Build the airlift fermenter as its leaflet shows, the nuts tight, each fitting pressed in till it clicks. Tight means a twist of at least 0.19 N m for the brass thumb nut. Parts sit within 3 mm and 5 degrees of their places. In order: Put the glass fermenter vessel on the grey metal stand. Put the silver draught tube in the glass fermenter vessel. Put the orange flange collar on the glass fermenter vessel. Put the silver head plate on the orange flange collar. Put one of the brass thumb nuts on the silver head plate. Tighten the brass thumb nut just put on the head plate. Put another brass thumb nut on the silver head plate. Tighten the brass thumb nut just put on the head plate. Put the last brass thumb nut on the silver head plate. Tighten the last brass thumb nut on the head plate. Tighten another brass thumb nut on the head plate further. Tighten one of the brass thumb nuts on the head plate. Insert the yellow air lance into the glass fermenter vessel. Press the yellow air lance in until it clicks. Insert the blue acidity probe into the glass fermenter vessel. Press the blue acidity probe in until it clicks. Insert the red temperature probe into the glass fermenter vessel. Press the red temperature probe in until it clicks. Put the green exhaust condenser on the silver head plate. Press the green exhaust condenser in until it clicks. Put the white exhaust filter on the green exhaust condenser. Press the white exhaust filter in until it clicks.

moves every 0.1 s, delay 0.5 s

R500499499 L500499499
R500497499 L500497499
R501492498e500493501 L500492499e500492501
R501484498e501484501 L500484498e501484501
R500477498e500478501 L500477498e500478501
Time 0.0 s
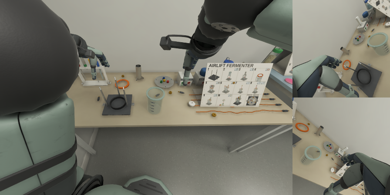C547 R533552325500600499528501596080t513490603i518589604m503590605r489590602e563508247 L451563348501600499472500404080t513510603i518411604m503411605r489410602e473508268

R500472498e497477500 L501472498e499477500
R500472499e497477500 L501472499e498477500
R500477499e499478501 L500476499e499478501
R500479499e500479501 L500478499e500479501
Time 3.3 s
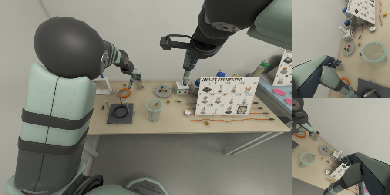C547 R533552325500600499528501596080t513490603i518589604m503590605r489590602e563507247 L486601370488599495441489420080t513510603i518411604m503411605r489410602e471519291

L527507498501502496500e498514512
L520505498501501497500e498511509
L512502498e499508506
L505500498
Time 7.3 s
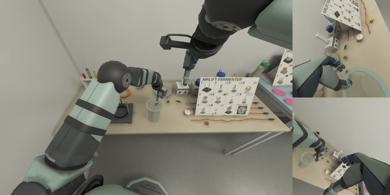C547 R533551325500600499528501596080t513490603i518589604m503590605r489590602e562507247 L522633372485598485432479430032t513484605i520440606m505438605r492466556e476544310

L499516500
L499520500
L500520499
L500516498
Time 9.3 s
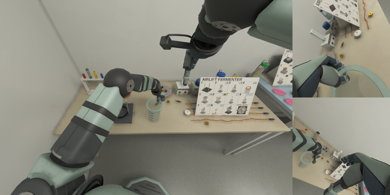C547 R533551325500600499528501596080t513490603i518589604m503590605r489590602e562507247 L522644372485598485432479430010t513472605i520451606m505448605r492466555e478552313

L499500499t501487496i498507497m500505497
Lt504468484i495516492m499513492r500500498
Lt508456468i493524486m498519486
Lt509455464i491525484m498519486r500500497
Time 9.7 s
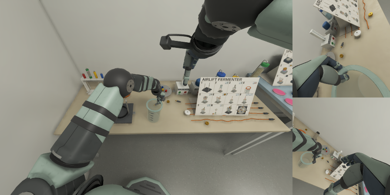C547 R533551325500600499528501596080t513490603i518589604m503590605r489590602e562507247 L522644372485598485432479430003t513470605i520456606m505453606r492466555e478552313

L500493499t509455464i491525484m498520485
L500483499r500500498
L500478499r500500498
L500479498r500500498
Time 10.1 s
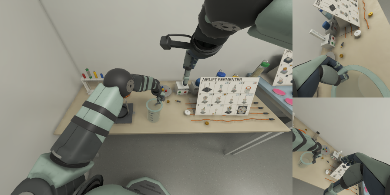C547 R533551325500600499528501596080t513490603i518589604m503590605r489590602e562507247 L522644372485598485432479430000t513468604i520458605m505457604r492466554e478552313

L500485498
Lr500500498
hold
hold
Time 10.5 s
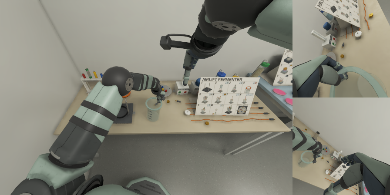C547 R533551325500600499528501596080t513490603i518589604m503590605r489590602e562507246 L522641372486598486432480430000t512467604i520459605m505457604r492466552e477550312

Lt513456465m498522484r500499498
hold
hold
hold
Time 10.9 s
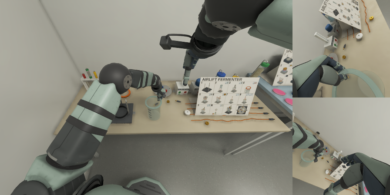C547 R533551325500600499528501596080t513490603i518589604m503590605r489590602e562507246 L522637372486598486432480430000t509467603i520460605m505456604r492466549e477546311

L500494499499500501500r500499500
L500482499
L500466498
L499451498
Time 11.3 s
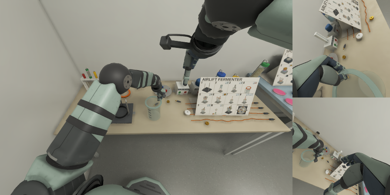C547 R533551325500600499528501596080t513490603i518589604m503590605r489590602e562507246 L522637372486598486432480430000t509467603i520460605m505456604r492465547e476547311

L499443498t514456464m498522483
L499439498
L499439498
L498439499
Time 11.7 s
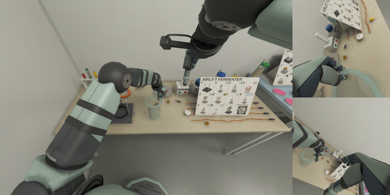C547 R533551325500600499528501596080t513490603i518589604m503590605r489590602e562507246 L522633372486598485432479430000t509467603i520460605m505456604r492464547e476545310

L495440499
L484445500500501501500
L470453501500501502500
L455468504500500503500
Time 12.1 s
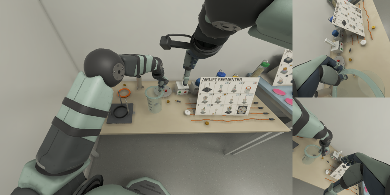C547 R533551325500600499528501596080t513490603i518589604m503590605r489590602e562507246 L522607372486598485432479430000t510467604i520460605m505457604r492464547e473532304

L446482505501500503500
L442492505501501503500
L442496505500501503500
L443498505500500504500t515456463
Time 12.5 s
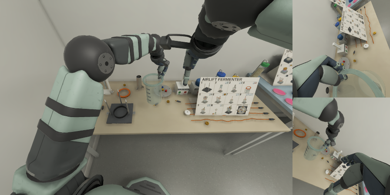C547 R533551325500600499528501596080t513490603i518589604m503590605r489590602e562507246 L517587372485598486431479430000t510467604i520460605m505456604r492464547e470526300

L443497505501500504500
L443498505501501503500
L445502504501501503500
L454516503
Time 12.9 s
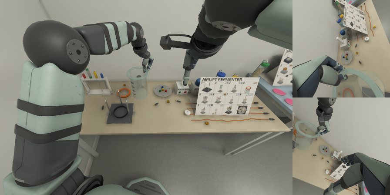C547 R533551325500600499528501596080t513490603i518589604m503590605r489590602e563507246 L496581375482598487431478431000t510467604i520460605m505457604r492464547e460520297

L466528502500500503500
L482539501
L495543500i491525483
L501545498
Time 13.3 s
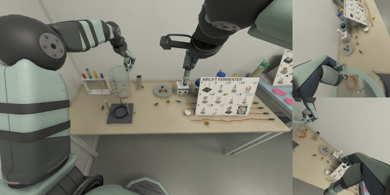C547 R533551325500600499528501596080t513490603i518589604m503590605r489590602e563507246 L471581378478597489432477431000t511467604i520460605m505457604r492464547e449518296

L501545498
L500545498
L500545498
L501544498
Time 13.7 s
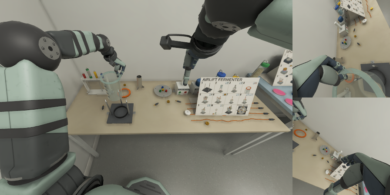C547 R533551325500600499528501596080t513490603i518589604m503590605r489590602e563507246 L459595380476597489432476431000t511467604i520460605m505457604r492464547e444521299

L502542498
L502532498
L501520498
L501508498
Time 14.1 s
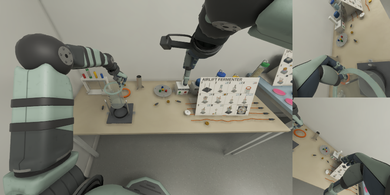C547 R533551325500600499528501596080t513490603i518589604m503590605r489590602e563507246 L459615380476597489432476431000t511467604i520460605m505457604r492464547e445527305

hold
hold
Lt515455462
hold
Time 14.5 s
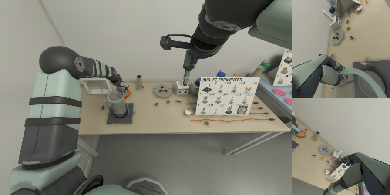C547 R533551325500600499528501596080t513490603i518589604m503590605r489590602e563507246 L459631380476597489432476431000t511467604i520460605m505457604r492464547e445535310

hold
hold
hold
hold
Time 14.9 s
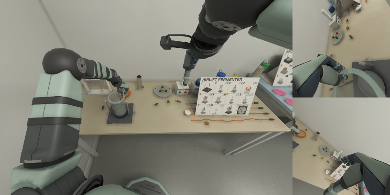C547 R533551325500600499528501596080t513490603i518589604m503590605r489590602e563507246 L459633380476597490432476431000t511467604i520460605m505457604r492464547e446537312

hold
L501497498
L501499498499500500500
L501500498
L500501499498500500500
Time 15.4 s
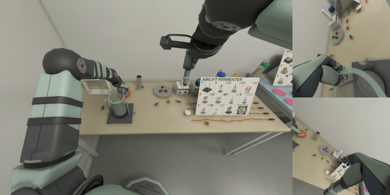C547 R533551325500600499528501596080t513490603i518589604m503590605r489590602e563507246 L459633380476597489432476431000t511467604i520460605m505457604r492464547e446537312

L500501499
L501502499
L501502498
L501502498
L501503498
L501503499
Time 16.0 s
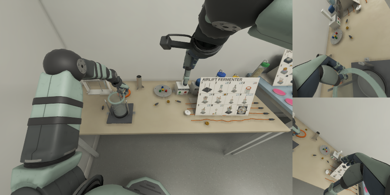C547 R533551325500600499528501596080t513490603i518589604m503590605r489590602e563507246 L459634380477597488432475431000t511467604i520460605m505457604r492464547e445538312

L501503499
L501502498
L501502498
L501503498
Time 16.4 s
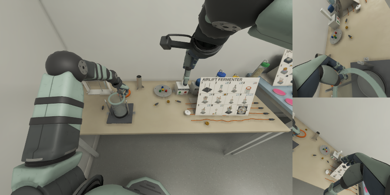C547 R533551325500600499528501596080t513490603i518589604m503590605r489590602e563507246 L459636380477597488432475431000t511467604i520460605m505457604r492464547e445539313

L501502498
L501497498
hold
hold
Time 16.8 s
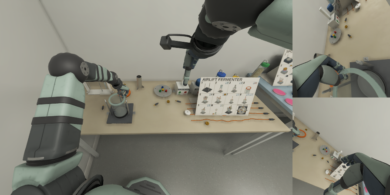C547 R533551325500600499528501596080t513490603i518589604m503590605r489590602e563507246 L459638380477597488432475431000t511467604i520460605m505457604r492464547e445541314

hold
hold
hold
Lt515455463m498521484
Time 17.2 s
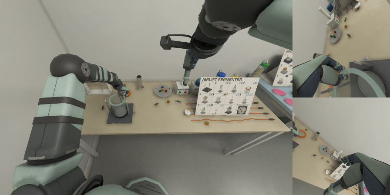C547 R533551325500600499528501596080t513490603i518589604m503590605r489590602e563507247 L459639380477597488432475431000t511467604i520460605m505457604r492464547e445541314

L501499498t509475488i496513494m499511494
Lt499500500i500501500m500501500
Lt500501500i501500500m500499500
hold
L500499499500500500500t501499499i499500499m500498500
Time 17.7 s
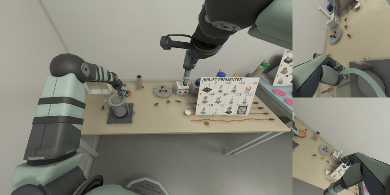C547 R533551325500600499528501596080t513490603i518589604m503590605r489590602e563507246 L459639380477597488432475431000t511467604i520460605m505457604r492464547e445541314

Lt501499499i500499499m500498500
Lt502503499i501491500m500494500r500500501
Lt503506500i500484499m500490501r500501504
Lt503510500i500482497m500488501r500502505
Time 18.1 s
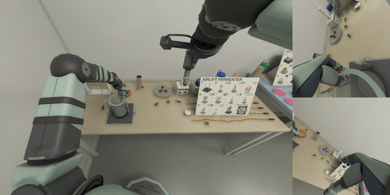C547 R533551325500600499528501596080t513490603i518589604m503590605r489590602e563507246 L459639380477596488432475431001t510471604i521458606m505456604r492464547e445541314

Lt501507500i499488499m500491501r500501505
Li500496501r500501504
Lt500500501r500500503
Li500501501
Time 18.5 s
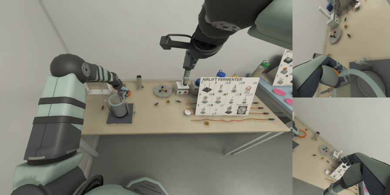C547 R533551325500600499528501596080t513490603i518589604m503590605r489590602e563507247 L459639380477597488432475431010t512474604i521452605m505450604r492465549e445542314

hold
hold
L501497498
L501487498
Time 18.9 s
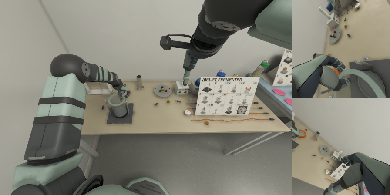C547 R533551325500600499528501596080t513490603i518589604m503590605r489590602e563507247 L459639380477597488432475431027t513481604i520441605m505441605r492466554e445542315

L500475498
L500465498
L501463498
L501469499
L501480499
L500490499
